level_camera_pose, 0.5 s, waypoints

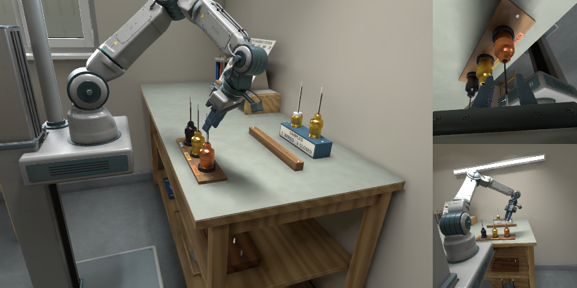R -9 272 788, -42 86 28, -55 0 -84, 36. Base. Camera 432, 1 39 92, 100 -2 0
R498568447458586528445500416036 B500500500

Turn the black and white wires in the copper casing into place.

R495573448458586528445500417036
